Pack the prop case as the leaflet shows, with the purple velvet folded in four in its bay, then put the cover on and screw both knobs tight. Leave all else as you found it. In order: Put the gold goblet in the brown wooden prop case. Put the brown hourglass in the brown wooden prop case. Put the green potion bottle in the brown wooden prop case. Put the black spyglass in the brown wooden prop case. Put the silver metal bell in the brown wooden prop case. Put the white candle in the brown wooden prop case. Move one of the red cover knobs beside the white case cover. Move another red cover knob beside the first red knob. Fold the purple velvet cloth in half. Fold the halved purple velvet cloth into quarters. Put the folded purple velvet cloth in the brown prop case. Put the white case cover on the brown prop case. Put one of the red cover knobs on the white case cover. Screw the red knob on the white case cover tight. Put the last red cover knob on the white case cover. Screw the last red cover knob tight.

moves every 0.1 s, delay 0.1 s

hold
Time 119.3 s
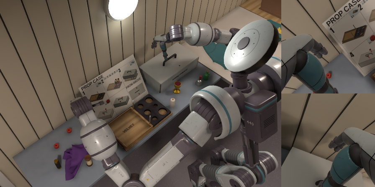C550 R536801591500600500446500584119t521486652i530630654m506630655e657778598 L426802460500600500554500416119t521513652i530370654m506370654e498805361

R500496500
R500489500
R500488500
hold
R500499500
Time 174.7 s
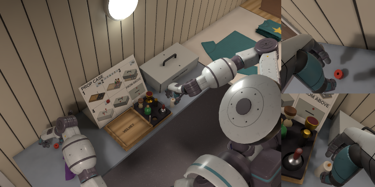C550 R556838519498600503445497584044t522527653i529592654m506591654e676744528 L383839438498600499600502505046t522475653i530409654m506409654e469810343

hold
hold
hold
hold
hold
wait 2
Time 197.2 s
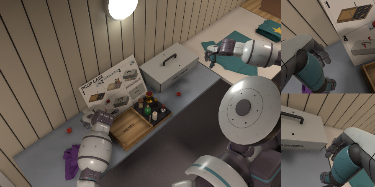C550 R617805570500600500483500599044t521526654i530590655m506590654e729749500 L437823453499600501580502440046t521475653i530409654m505409654e456775320

L445523517500493501500
L445524518500493501500e500508527
L445523517500493501500e500506530
L445523518501494502500e501507532
L449522517501494502500
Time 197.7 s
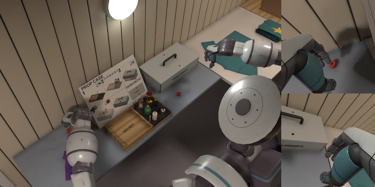C550 R616805570500600500483500599044t521526654i530590655m506590654e729749500 L407835461500600500587500451046t521475653i530409654m505409654e455780333

L468513511
hold
L500499501
hold
L501503502t500498500i500501500m500501500
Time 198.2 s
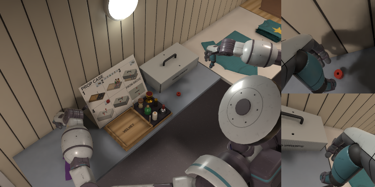C550 R617805570500600500483500599044t521526654i530590655m506590654e729749500 L395839465499600501589502454046t521475653i530409654m505409654e456782342

L502515508500499500500t500496500i500504500m500504500
L503526513i500502500m500501500
L502528510t500499500i500500501
L501523504t500499500i500502500m500502500
L500513500t500496500m500502500
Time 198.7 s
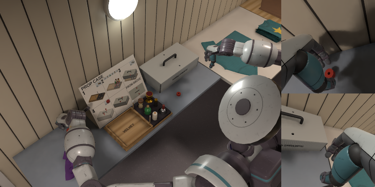C550 R616805571500600500483500599044t521526654i530590655m506590654e729749500 L396849469499600501589501455041t521472653i530410655m505410654e457786346

L500504500t500500501m500501500
Lt500499500i500502500m501500500
Lt500502500i500500501
Li500499500m500501500
Li500499500
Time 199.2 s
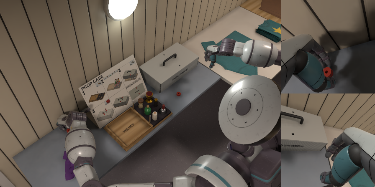C550 R617805570500600500483500599044t521526654i530590655m506590654e729749500 L396851469498600501589502455038t521471653i530413655m506412654e458788346

Lt500496500i500505500m500503500
L500500500500501500500t500495500i500505500m500504500
L500500500t500495500i500506500m500504500
L500500500500500500500t500495500i500506500m500504500
Lt500496500i500506500m500504500
Lt500496500i500506500m500504500
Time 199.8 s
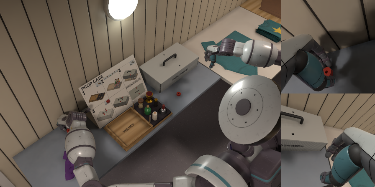C550 R616805570500600500483500599044t521526654i530590655m506590654e729749500 L396851469498600501589502454027t521466653i530419655m506417654e458788346

Lt500496500i500506500m500504500
Lt500499499i500502499m499500500
Lt500494498i500504498m500501499
Lt501488497i500506498m500502499
Lt501485496i499509497m501504498
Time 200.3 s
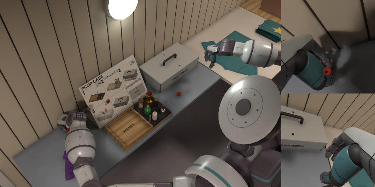C550 R617805570500600500483500599044t521526654i530590655m506590654e729749500 L396851469498600501589502455021t521464653i530424655m505420654e458788346

L508491496500501500500t501487497e497493491
L523475489500503500500t501487497i499510497m500505499e494488477
L536465481500505500500e494486466
L546465477500506500500e496486462
L550468475500507500500i500509497e498486462
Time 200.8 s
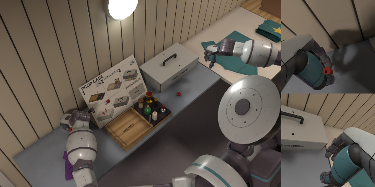C550 R616805571500600500483500599044t521526654i530590655m506590654e729749500 L405843465498600501587502451019t521462653i529425655m506420654e456784338

L552471475499508499500e499487464
L552471476499508498500e500487468
L552471478499508498500e500486471
L551474486499507499500
L552482501499507499500
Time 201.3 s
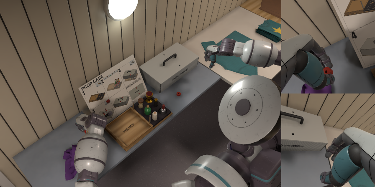C550 R616805570500600500483500599044t521526654i530590655m506590654e729749500 L432827452497600502580503440019t521462653i530425654m505421655e456777319

L552490518499508499500
L552497531499508499500e497506533
L552500537499507499500e498508542
L553499538499507499500e500510545
L553500537500508499500e502511547
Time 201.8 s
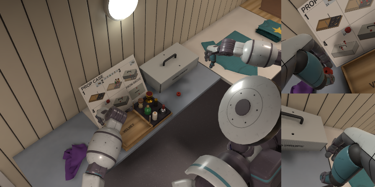C550 R616805570500600500483500599044t521526654i530590655m506590654e729749500 L460822462498600502571503430019t521462653i530425654m505421654e455779329

L552500537500508499500e504510548
L552500538500507500500e505509548
L552499538500507500500e508508550
L552501537500507500500e511508550
L551500537500507500500e513507550
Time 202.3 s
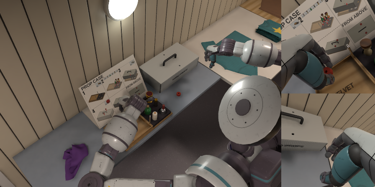C550 R616805570500600500483500599044t521526654i530590655m506590654e729749500 L488822482499600501561502420019t521462653i530425654m505421654e458784355

L552500537501508500500e515506550
L552500537501508500500e518505550
L552499537500507500500e521504550
L552500537500507499500e523503549
L552501537501507499500e525502548
